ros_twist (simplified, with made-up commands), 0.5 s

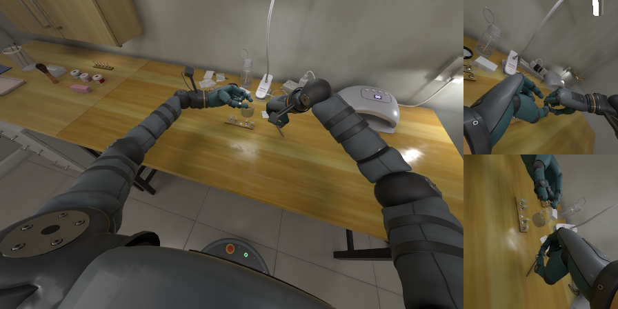R 571 -3 812, 16 -14 -98, 66 75 0, 0, tips 17 36 107, 19 52 108, 6 43 73, -10 40 65, -21 39 58. L 570 112 876, -17 -98 -14, -99 17 1, 10, tips 16 -28 124, 15 -64 125, 6 -43 74, -10 -40 66, -21 -39 60. Camera 124 23 1223, 53 17 -83, 31 -95 0

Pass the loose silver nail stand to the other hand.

right_twist: {linear: {x: -0.010, y: 0.039, z: 0.061}, angular: {x: 0.01, y: -0.01, z: 0.66}}
right_gripper: {position: 0.000}
right_thumb: {thumb_x: 0.000, thumb_y: 0.000, thumb_z: 0.000}
right_index: {index_x: 0.000, index_y: 0.000, index_z: 0.000}
right_middle: {middle_x: 0.000, middle_y: 0.000, middle_z: 0.000}
right_ring: {ring_x: 0.000, ring_y: 0.000, ring_z: 0.000}
right_little: {little_x: 0.000, little_y: 0.000, little_z: 0.000}
left_twist: {linear: {x: 0.000, y: -0.001, z: 0.000}, angular: {x: 0.00, y: 0.00, z: 0.00}}
left_gripper: {position: 0.010}
left_thumb: {thumb_x: 0.000, thumb_y: 0.000, thumb_z: 0.000}
left_index: {index_x: 0.000, index_y: 0.000, index_z: 0.000}
left_middle: {middle_x: 0.000, middle_y: 0.000, middle_z: 0.000}
left_ring: {ring_x: 0.000, ring_y: 0.000, ring_z: 0.000}
left_little: {little_x: 0.000, little_y: 0.000, little_z: 0.000}
